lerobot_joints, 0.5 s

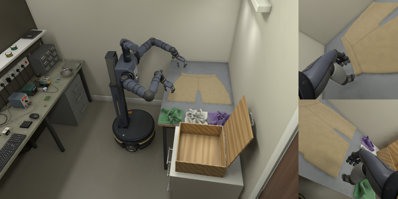R joints 97 44 -92 131 -121 89 -90, 462 -125 123, 0 0 -100, 100 -6 0, 42, tips 14 18 124, 21 75 125, 4 75 126, -13 76 122, -28 78 109. L joints 100 65 -97 108 -112 63 -133, 569 301 121, 0 0 -100, -100 4 0, 41, tips 15 -19 124, 21 -75 125, 4 -75 125, -13 -76 121, -28 -78 110. Torso joints 590. Base. Camera 586 -1796 1517, -14 73 -67, 99 14 -7
{"right_j1.pos": 97.4, "right_j2.pos": 44.3, "right_j3.pos": -91.9, "right_j4.pos": 131.0, "right_j5.pos": -120.9, "right_j6.pos": 89.2, "right_j7.pos": -89.5, "right_grip.pos": 44, "right_thumb_x.pos": 14.5, "right_thumb_y.pos": 18.5, "right_thumb_z.pos": 124.0, "right_index_x.pos": 20.9, "right_index_y.pos": 75.2, "right_index_z.pos": 124.9, "right_middle_x.pos": 4.1, "right_middle_y.pos": 75.4, "right_middle_z.pos": 125.6, "right_ring_x.pos": -12.7, "right_ring_y.pos": 75.7, "right_ring_z.pos": 121.6, "right_little_x.pos": -27.6, "right_little_y.pos": 77.5, "right_little_z.pos": 108.8, "left_j1.pos": 99.5, "left_j2.pos": 65.0, "left_j3.pos": -97.1, "left_j4.pos": 108.2, "left_j5.pos": -111.8, "left_j6.pos": 63.3, "left_j7.pos": -133.2, "left_grip.pos": 43, "left_thumb_x.pos": 15.3, "left_thumb_y.pos": -19.2, "left_thumb_z.pos": 124.1, "left_index_x.pos": 21.1, "left_index_y.pos": -75.1, "left_index_z.pos": 125.1, "left_middle_x.pos": 4.1, "left_middle_y.pos": -75.1, "left_middle_z.pos": 125.2, "left_ring_x.pos": -12.6, "left_ring_y.pos": -75.9, "left_ring_z.pos": 121.3, "left_little_x.pos": -27.7, "left_little_y.pos": -77.6, "left_little_z.pos": 109.5, "t1.pos": 590.1, "forward.pos": 0.0, "left.pos": 0.0, "turn_left.pos": 0.0}

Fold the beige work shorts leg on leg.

{"right_j1.pos": 86.7, "right_j2.pos": 39.7, "right_j3.pos": -99.8, "right_j4.pos": 128.2, "right_j5.pos": -136.6, "right_j6.pos": 85.3, "right_j7.pos": -83.7, "right_grip.pos": 43, "right_thumb_x.pos": 14.6, "right_thumb_y.pos": 18.2, "right_thumb_z.pos": 124.0, "right_index_x.pos": 20.9, "right_index_y.pos": 75.2, "right_index_z.pos": 124.9, "right_middle_x.pos": 4.1, "right_middle_y.pos": 75.7, "right_middle_z.pos": 125.2, "right_ring_x.pos": -12.7, "right_ring_y.pos": 75.8, "right_ring_z.pos": 121.6, "right_little_x.pos": -27.6, "right_little_y.pos": 77.3, "right_little_z.pos": 108.8, "left_j1.pos": 89.2, "left_j2.pos": 62.2, "left_j3.pos": -100.0, "left_j4.pos": 103.0, "left_j5.pos": -121.3, "left_j6.pos": 52.8, "left_j7.pos": -129.5, "left_grip.pos": 43, "left_thumb_x.pos": 15.4, "left_thumb_y.pos": -18.8, "left_thumb_z.pos": 124.2, "left_index_x.pos": 21.1, "left_index_y.pos": -74.7, "left_index_z.pos": 125.3, "left_middle_x.pos": 4.2, "left_middle_y.pos": -75.2, "left_middle_z.pos": 125.3, "left_ring_x.pos": -12.6, "left_ring_y.pos": -76.4, "left_ring_z.pos": 121.3, "left_little_x.pos": -27.7, "left_little_y.pos": -77.4, "left_little_z.pos": 109.5, "t1.pos": 590.1, "forward.pos": 0.0, "left.pos": 0.0, "turn_left.pos": 0.0}
